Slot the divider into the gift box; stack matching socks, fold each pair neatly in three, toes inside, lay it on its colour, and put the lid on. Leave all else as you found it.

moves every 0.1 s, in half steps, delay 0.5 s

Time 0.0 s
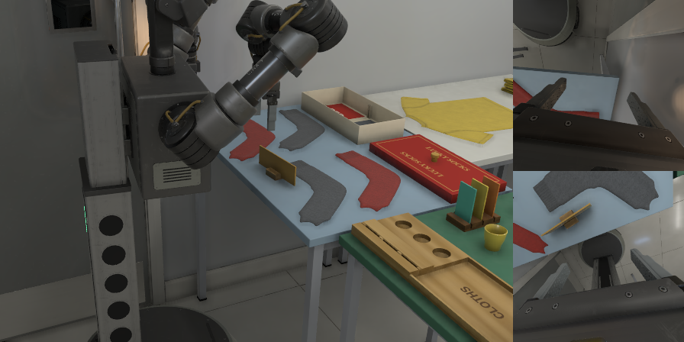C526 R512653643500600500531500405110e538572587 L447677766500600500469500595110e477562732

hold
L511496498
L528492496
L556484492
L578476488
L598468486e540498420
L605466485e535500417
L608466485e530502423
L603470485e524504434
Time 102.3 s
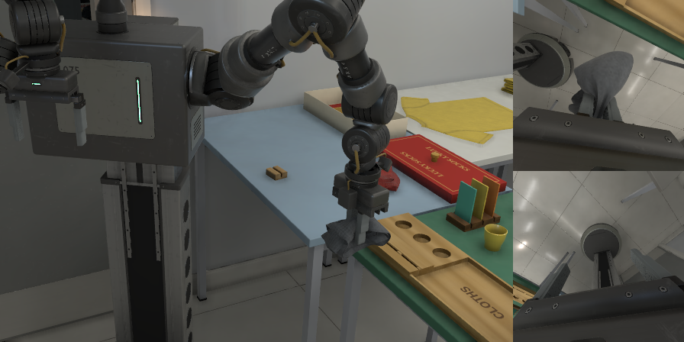C526 R410614513500600500401500514110e348533514 L557667518500600500557500418015e532545495

B498500500
B497500500
B496500500
B494500500
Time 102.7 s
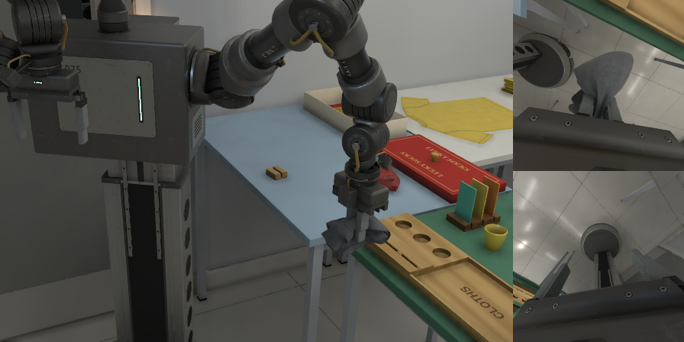C526 R411614515500600500401500514110e348533516 L557667520500600500557500418015e532545497

B493500500
B492500500
B491500500
B490500500
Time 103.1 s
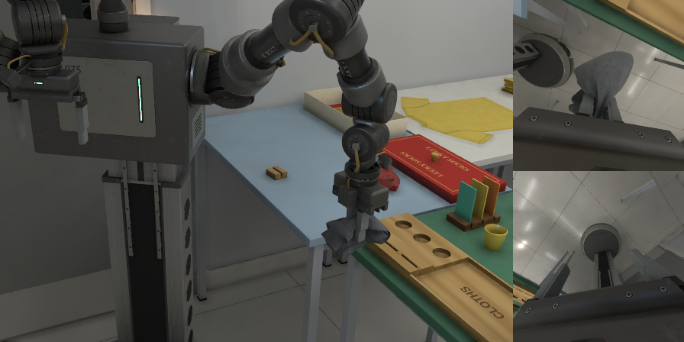C526 R411614515500600500401500514110e348534516 L558667520500600500557500418015e532545498

B490500500
B490500500
B489500500
B489500500
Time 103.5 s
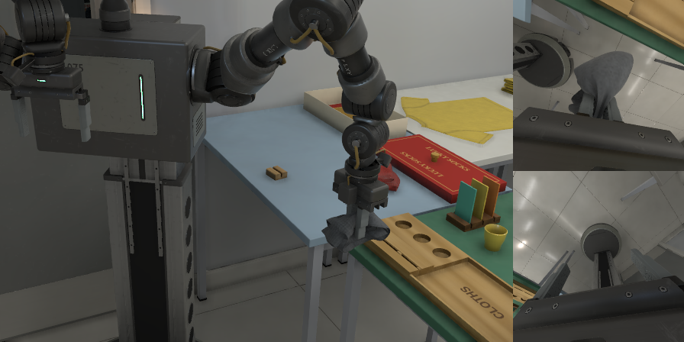C526 R411614518500600500401500514110e348533519 L558667524500600500557500418015e532545501

B490500500
B491500500
B491500500
B492500500
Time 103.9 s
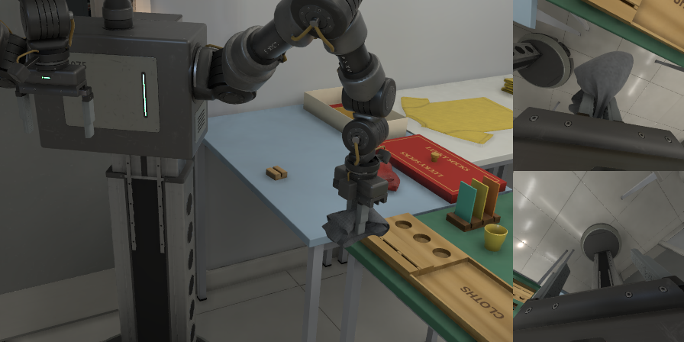C526 R412614523500600500401500514110e349533523 L559667528500600500557500418015e533545505

B494500500
B495500500
B496500500
hold
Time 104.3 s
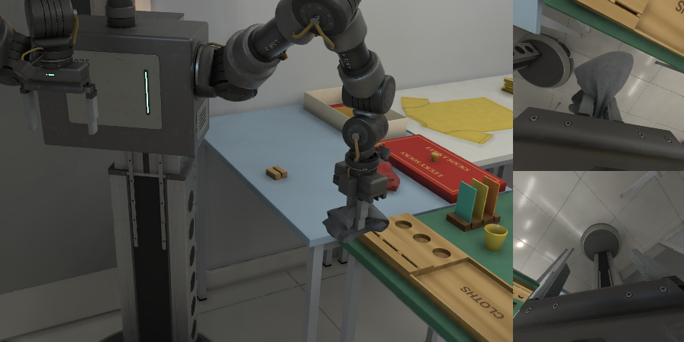C526 R412614527500600500401500514110e349533528 L559667532500600500557500418015e533545509

B499500500
hold
B498500500
B496500500
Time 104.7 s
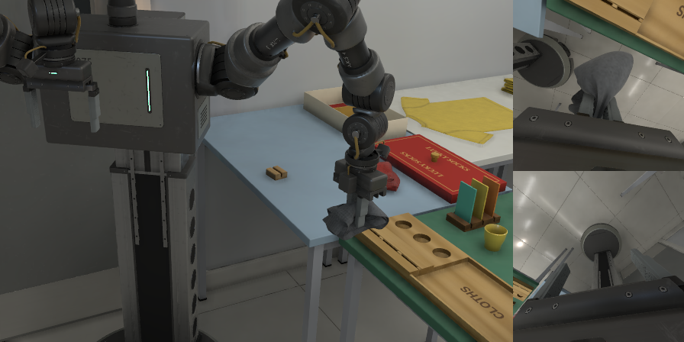C526 R413614530500600500401500514110e350533530 L560667535500600500557500418015e534545512

B494500500
B493500501
B493500501
B492500500
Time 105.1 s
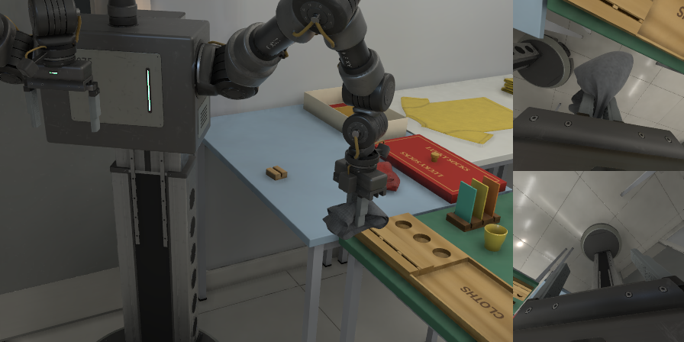C526 R413614530500600500401500514110e350533531 L560667535500600500557500418015e534545513

B491500500
B490500500
L499498501 B490500500
B489500500
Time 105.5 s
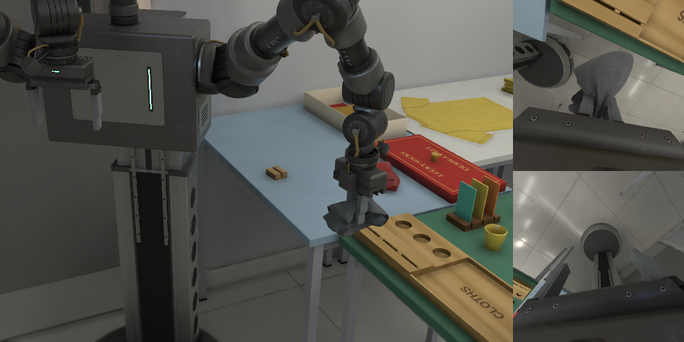C526 R413614533500600500401500514110e350534533 L560667538500600500557500418015e534545515

B489500500
B490500500
B491500500
B491500500
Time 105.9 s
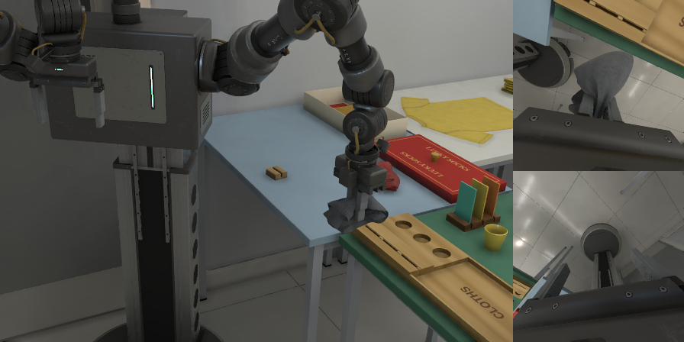C526 R414614536500600500401500514110e351534537 L561667542500600500557500418015e535545519

B491500500
B492500500
B494500500
B495500500
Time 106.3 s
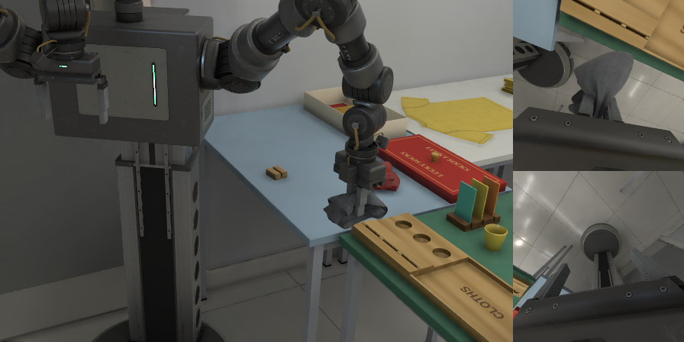C526 R414614541500600500401500514110e351533541 L561667546500600500557500418015e535545523

hold
B498500500
hold
B498500500
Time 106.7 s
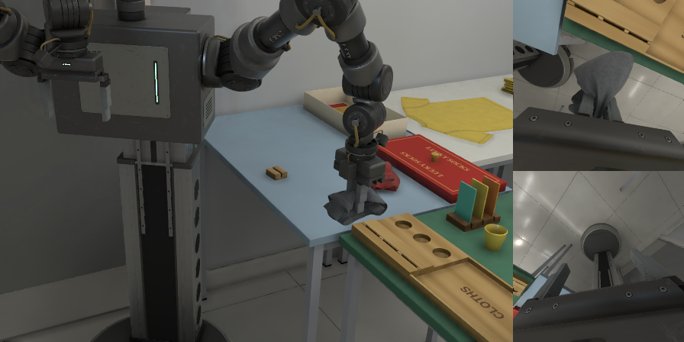C526 R415614545500600500401500514110e352533545 L562667550500600500557500418015e536545527

B497500500
B496500500
B495500500
B493500500
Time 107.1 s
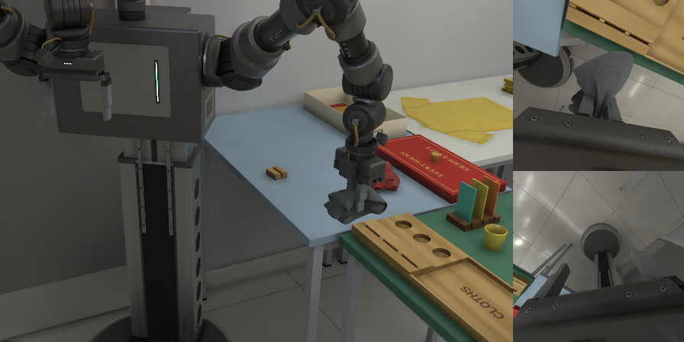C526 R415614546500600500401500514110e352533546 L562667551500600500557500418015e536545528

B491500500
B490500500
B490500500
B490500500
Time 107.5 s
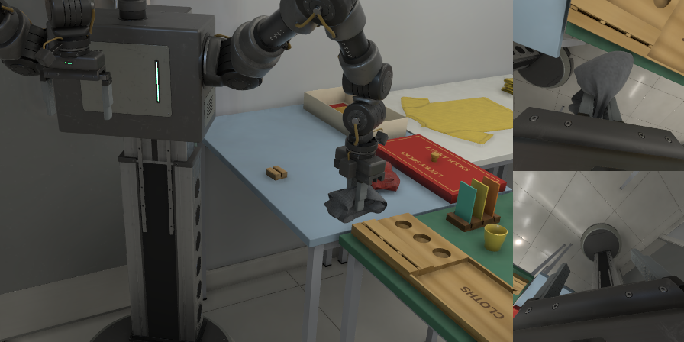C526 R415614547500600500401500514110e352534548 L562667552500600500557500418015e536545530

B490500500
B490500500
B490500500
B491500500
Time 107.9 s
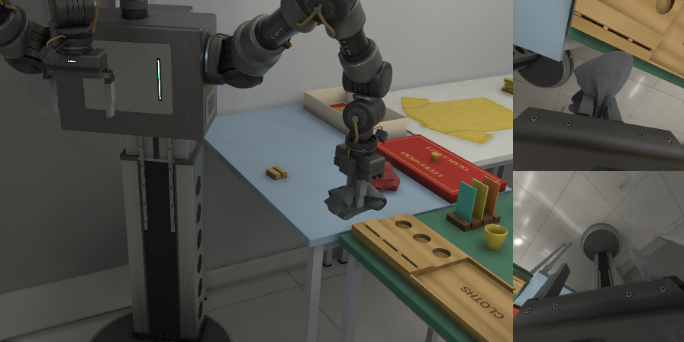C526 R416614551500600500401500514110e353534551 L562667556500600500557500418015e537545533

B492500500
B493500500
B494500500
B496500500
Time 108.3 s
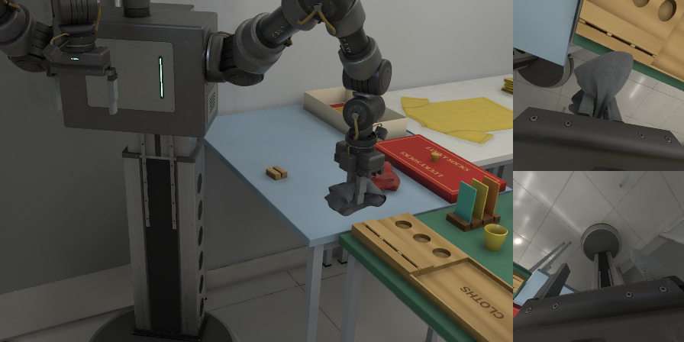C526 R416614555500600500401500514110e353534555 L563667560500600500557500418015e537545537

B497500500
hold
hold
B498500500
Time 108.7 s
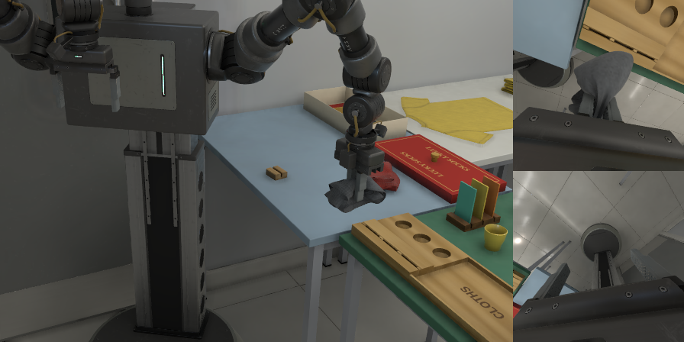C526 R417614558500600500401500514110e354533559 L564667564500600500557500418015e538545541

B496500500
B495500500
B494500500
B492500500
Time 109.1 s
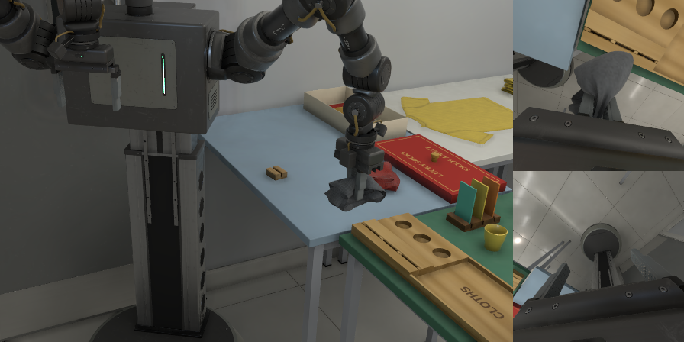C526 R417614560500600500401500514110e354533560 L564667565500600500557500418015e538545542

B491500500
B490500500
B490500500
B490500500
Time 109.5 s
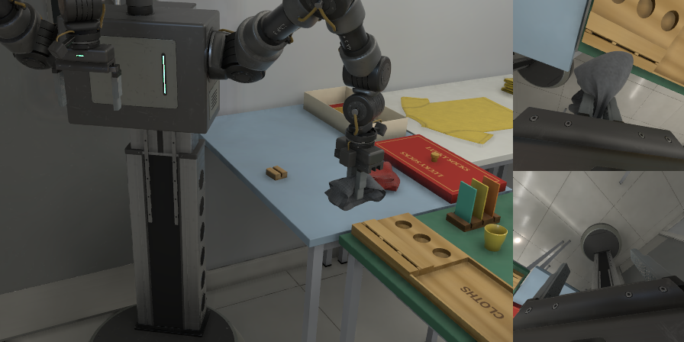C526 R417614561500600500401500514110e354534562 L564667566500600500557500418015e538545543

B490500500
B489500500
B490500500
B491500500
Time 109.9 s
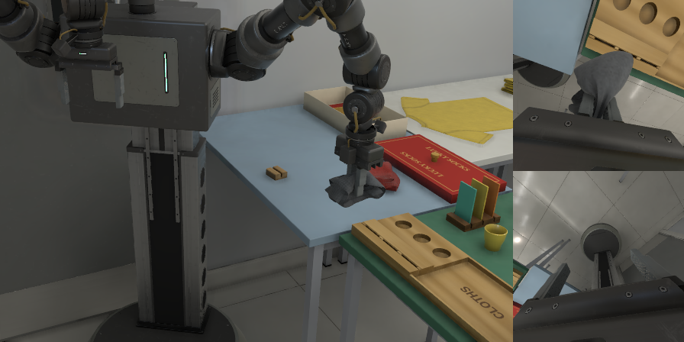C526 R418614565500600500401500514110e355533565 L564667570500600500557500418015e539545547

B492500500
B492500500
B494500500
B495500500
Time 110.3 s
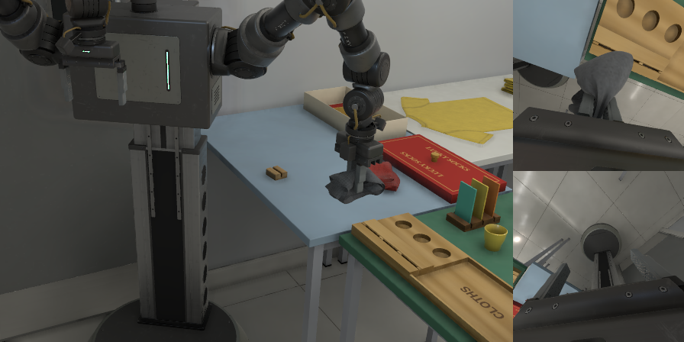C526 R418614569500600500401500514110e355533570 L565667575500600500557500418015e539545552

B496500500
hold
hold
B497500500
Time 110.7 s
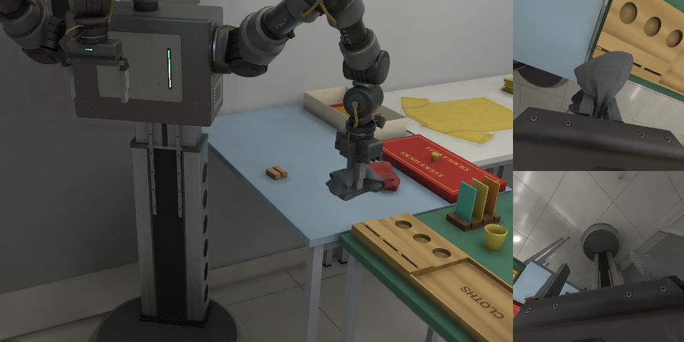C526 R419614573500600500401500514110e356533573 L565667578500600500557500418015e540545555

B494500500
B492500500
B493500500
B495500500
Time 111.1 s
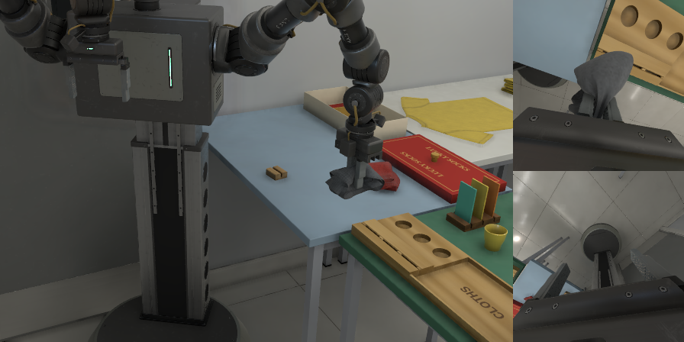C526 R419614574500600500401500514110e356533575 L566667580500600500557500418015e540545557

B497500501
B499500505
B500500513
B501500524
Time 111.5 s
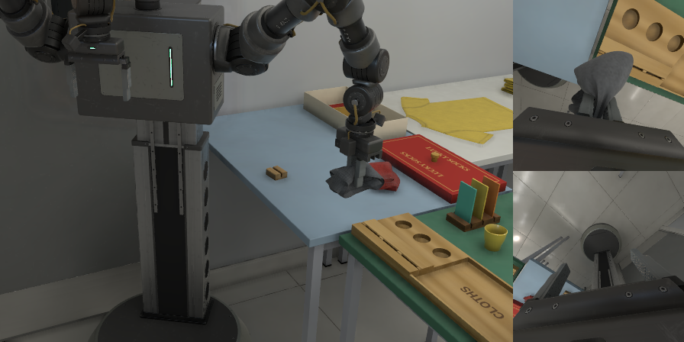C526 R419614577500600500401500514110e356534577 L566667582500600500557500418015e540545559

L503500503 B500500534
B500500543
R503500500 L503500503 B500500551
L500500503500500500500 B500500558
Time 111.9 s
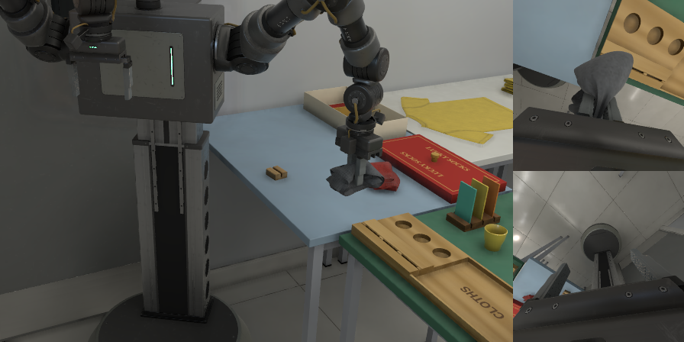C526 R420614577500600500401500513110e357533578 L567667584500600500558500419015e541545561

B500500564
B500500569
L501500501 B500500576
R501498501 B500500580
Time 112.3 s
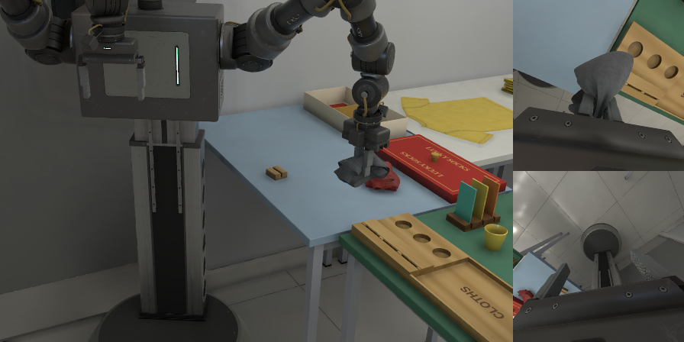C526 R428614576500600500400500502110e364534571 L574667598500600500566500425015e549545571

L500500503500498500500 B500500581
B500500581
R499500501 L499498501 B500500582
B500500581
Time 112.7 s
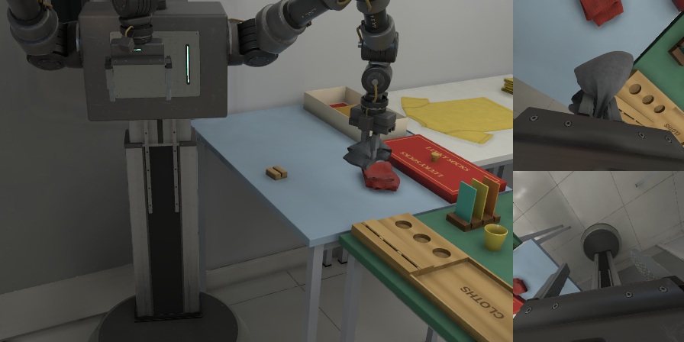C526 R444614575500600500402500483110e381534558 L582667625500600500579500439015e563545592

B500500580
B500500574
B500500571
L499498499500498500500 B500500564
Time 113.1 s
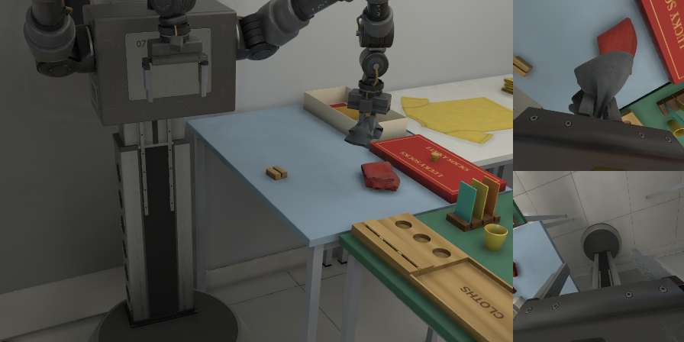C526 R463614579500600500409500459110e406533547 L585667661500600500592500461015e574545624

L499498499 B500500557
B500500551
B500500542
R499500499 L500500497 B500500533
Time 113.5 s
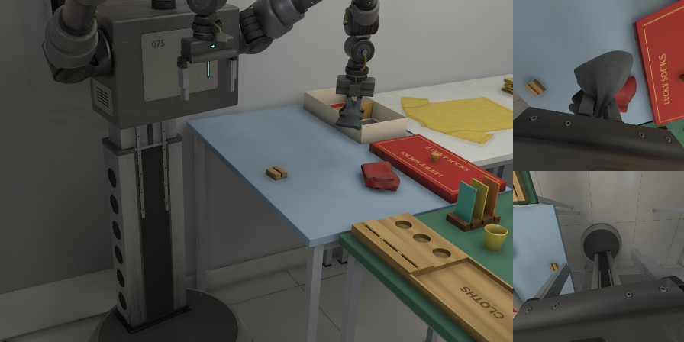C526 R480614586500600500420500439110e432533543 L579667695500600500599500483015e577545657

B500500524
B500500514
R497500497 L500498497500500500500
R497500497
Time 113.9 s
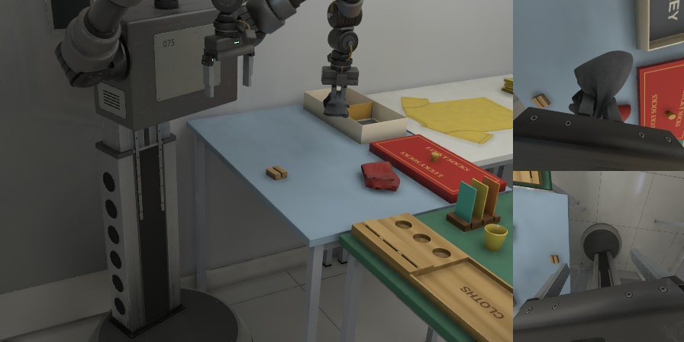C526 R490614594500600500432500427110e452533543 L571667717500600500600500500015e575545681

hold
hold
hold
hold
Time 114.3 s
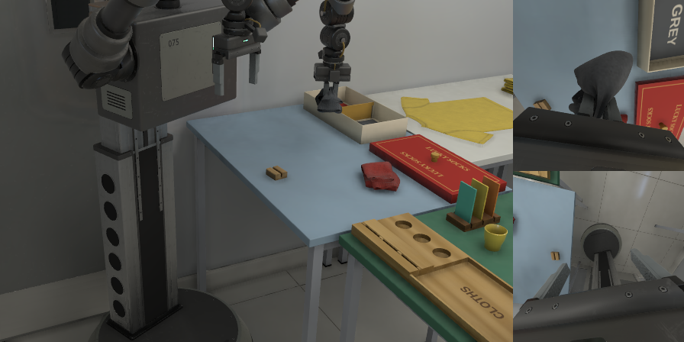C526 R494614597500600500436500423110e460533544 L567667725500600500600500506015e572545691

hold
hold
hold
hold
hold
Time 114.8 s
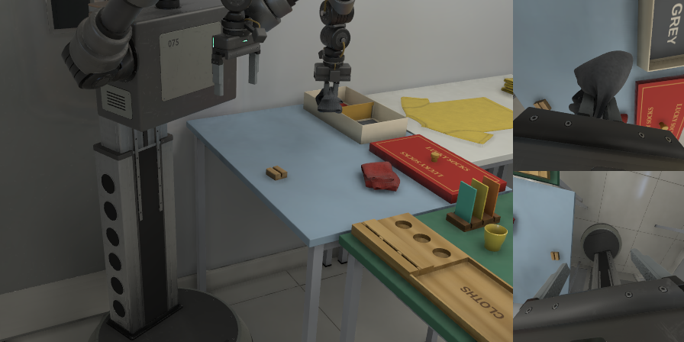C526 R494614597500600500436500423110e460533544 L567667725500600500600500505015e572545691

hold
L515504516500494500500
L535508535500490500500
L558516560500484500500
L575522578500478500500
L585526593500474500500e517538571
L591526596500474500500e514540580
L589524594501474499500e509542581
L589524594501474499500
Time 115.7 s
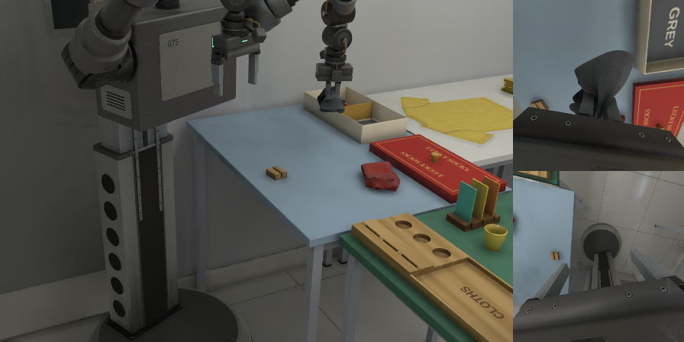C526 R494614597500600500436500423110e460534544 L570668727500600500600500508015e573546693

L587526589500476497500
L581528583500478497500
L565526568501480499500
L545520549501486499500
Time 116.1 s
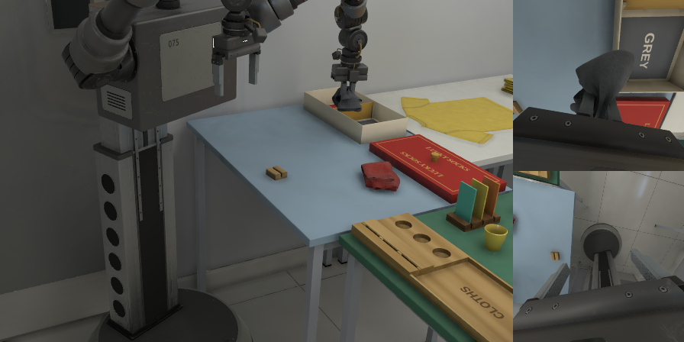C526 R494614597500600500436500423110e460534544 L585672744499600499597501523014e577553705

L523510525501492499500
hold
L501498499
hold
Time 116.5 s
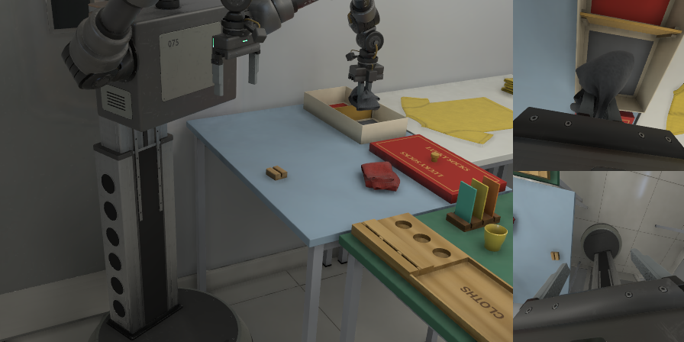C526 R494614597500600500436500423110e460534544 L602677761499600499592501538014e578564721

hold
hold
hold
hold
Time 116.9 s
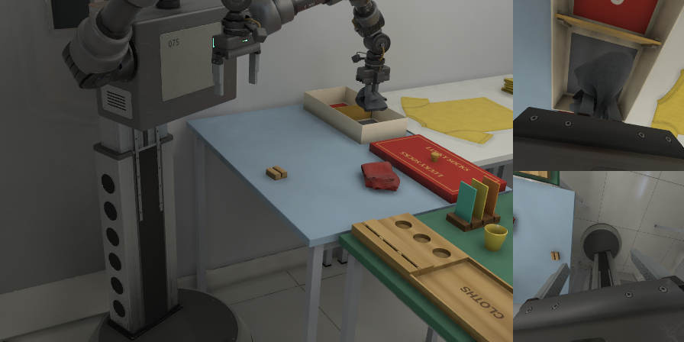C526 R494614597500600500436500423110e460534544 L608680768500600500590500544014e577569727

hold
hold
L500516500
L500536500
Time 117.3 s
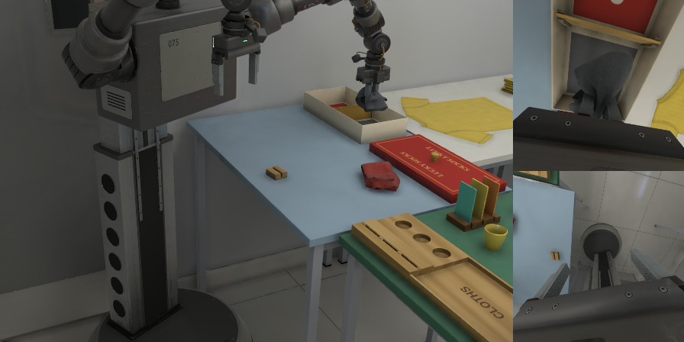C526 R494614597500600500436500423110e460534544 L608680768500600500590500544014e578569727

L497558500
L499572501
L500574500
L500570500
L500556500
L499542499500500500540
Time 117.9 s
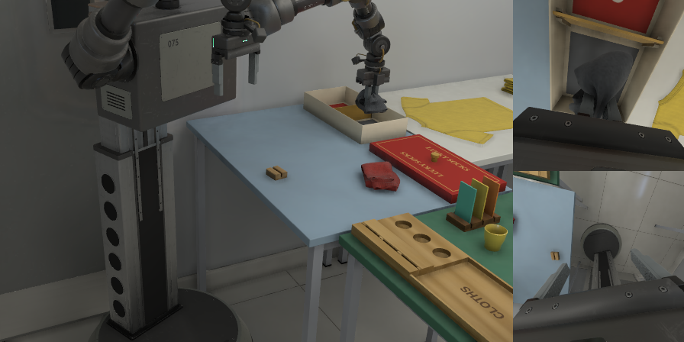C526 R494614597500600500436500423110e460534544 L608683767500600500590500544014e578571728

L499522499500500500540
L499508499500500500540
L500500500499498499540
L500498500500498500540
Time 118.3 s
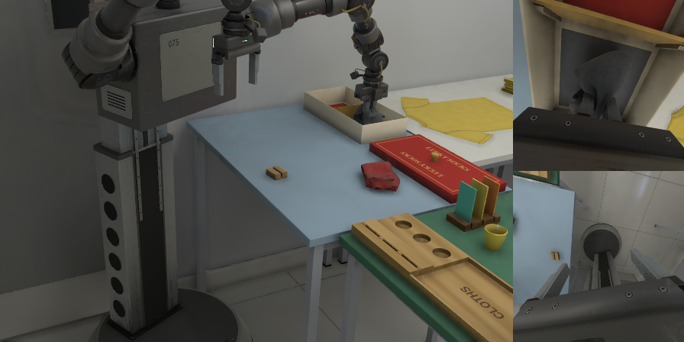C526 R494614597500600500436500423110e460534544 L608697767500600500590500544014e580582731

L500498500500500500530
hold
hold
L500496500
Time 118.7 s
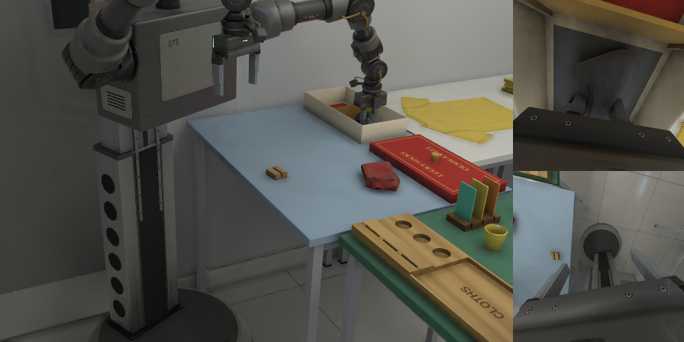C526 R494614597500600500436500423110e460534544 L608703767500600500590500544040e580587732

L500474500
L500450500
L499434499
L499436499500500500460
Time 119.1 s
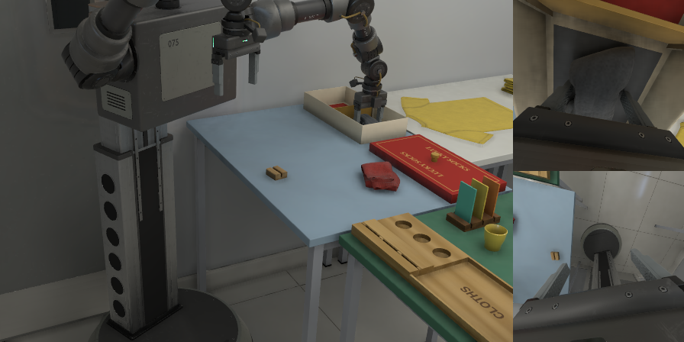C526 R494614597500600500436500423110e460534544 L608703767500600500590500544085e580587732

L499454499500500500460
L500474500500500500460
L499490501500500500460
L500496500500500500460
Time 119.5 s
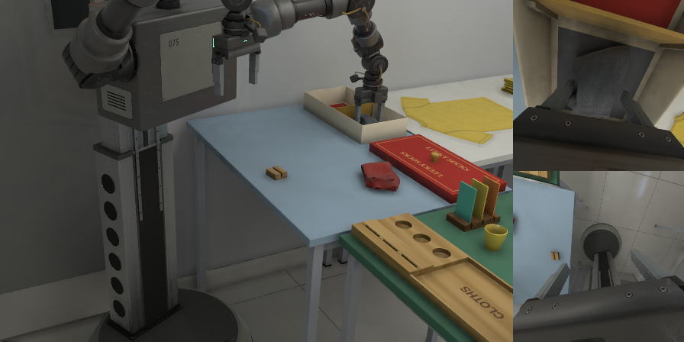C526 R494614597500600500436500423110e460534544 L608697768500600500590500544085e579583731

L500498500500500500467
L500502500
L500520500
L500540500
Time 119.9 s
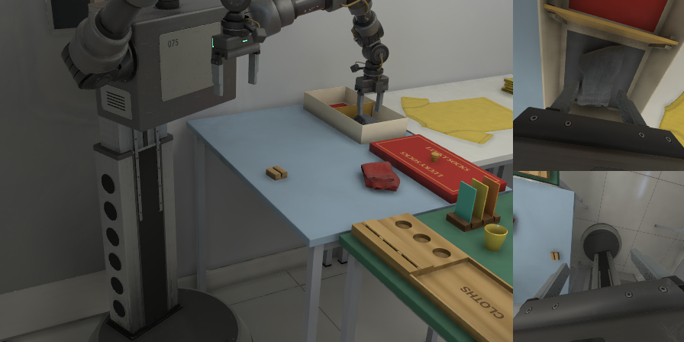C526 R494614597500600500436500423110e460534544 L608689767500600500590500544061e579576729

L500548500
L500544500
L500530500
L499516499500500500540
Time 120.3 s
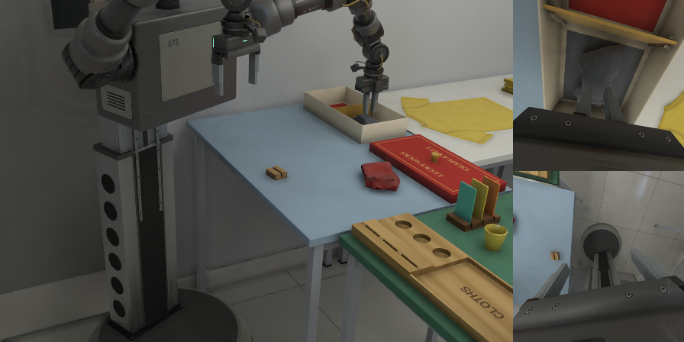C526 R494614597500600500436500423110e460534544 L608689767500600500590500544021e579575729

L500504500500500500540
L500500500500500500540
L500500500500500500533
hold
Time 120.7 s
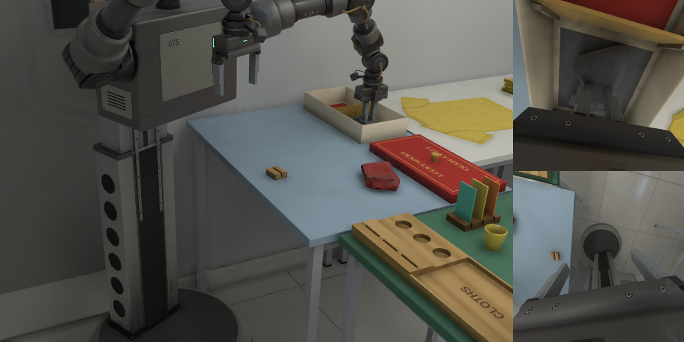C526 R494614597500600500436500423110e460534544 L608698767500600500590500544021e579581731

hold
hold
hold
hold
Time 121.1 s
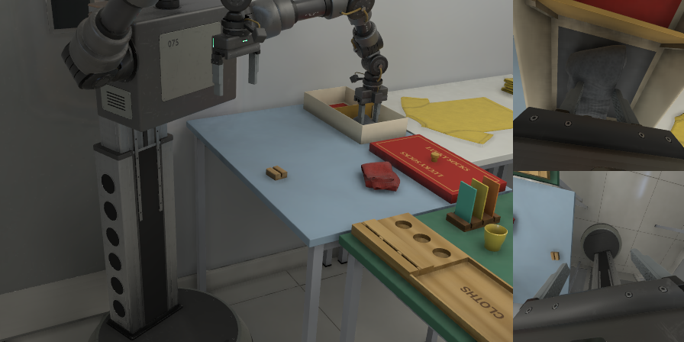C526 R494614597500600500436500423110e460534544 L608699767500600500590500544059e579583731

L500476500
L499448496500500500540
L497420473500502500500
L494412446500506500500
L493430409500512500500
L491458384500514500500
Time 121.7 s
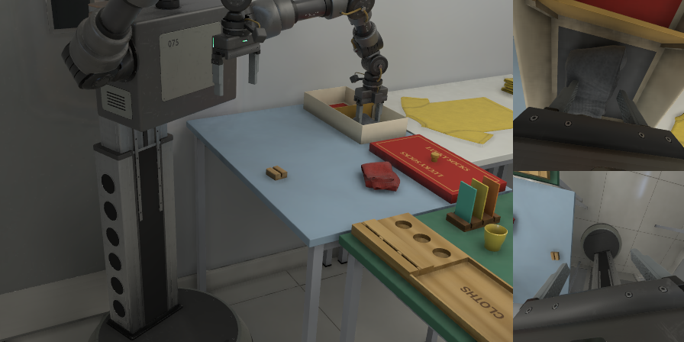C526 R494614597500600500436500423110e460534544 L608699767500600500590500544070e580583731

L490484368500516500500
L490496368501516501500
L489500366500516503500
L489500366499516501500e498478407
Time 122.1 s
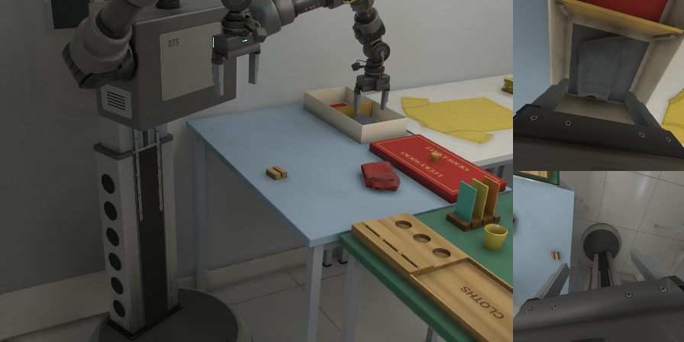C526 R494614597500600500436500423110e460534544 L608684761500600500591500542108e579572725

L489500366499516501500e493478409
L489498369500516500500e490490392
L490498368500516500500e488510357
L489500364500516500500e480528336
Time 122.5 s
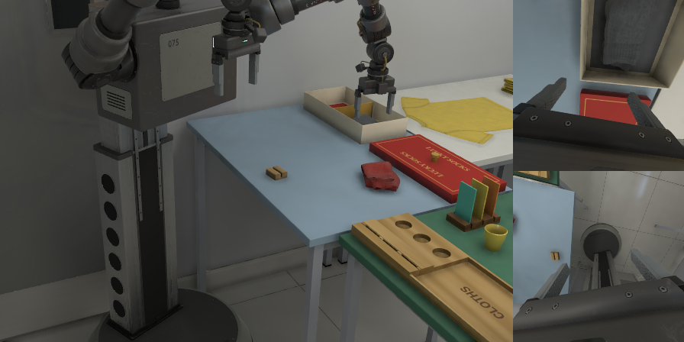C526 R494614597500600500436500423110e460534544 L606681736500600500595500532110e581563705

L489500364500516500500e469538339
L489502366499516501500e458538351
L490504374499514501500e453536372
L491508381497514500500e450540386
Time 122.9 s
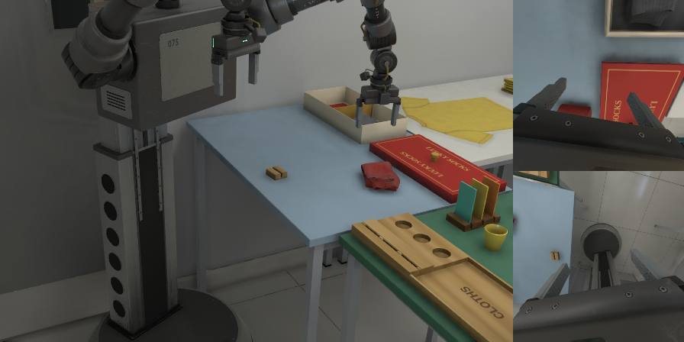C526 R494614597500600500436500423110e460534544 L603681711500600500598500521110e580559686

L491510405499512499500e457534415
L493512433500508500500
L497508464
hold
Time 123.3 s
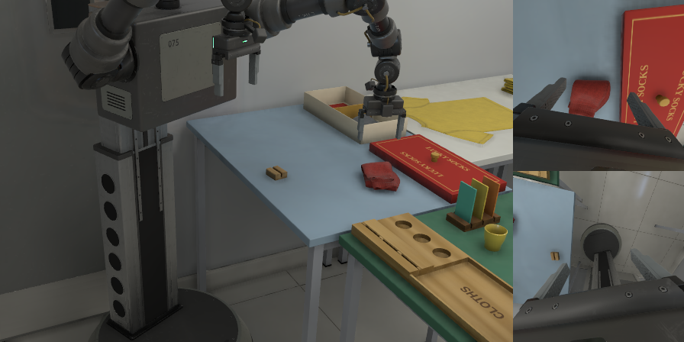C526 R494614597500600500436500423110e460534544 L601681684500600501599500511110e574565655

hold
hold
hold
hold
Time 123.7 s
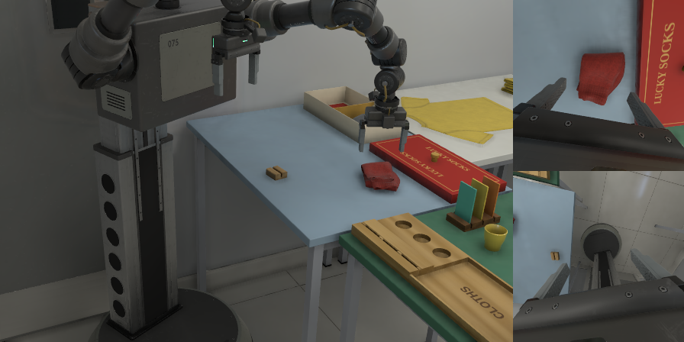C526 R494614597500600500436500423110e460533544 L600683667500600501600500504110e566571637

L499524499e502534487
L500552497e508562485
L499584496e513584488
L500596497e510600488
